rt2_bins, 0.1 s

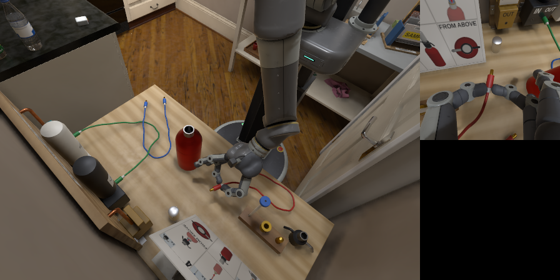R 558 98 109, 58 -18 -79, -29 -96 0, 7, tips 0 -17 159, 30 98 175, 0 13 160, -30 97 176. Camera 816 195 792, -46 -29 -84, -63 77 8

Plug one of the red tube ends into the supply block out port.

0 146 119 131 131 127 135 255 128 128 128 128 127 128 128 128 128 128 127 128
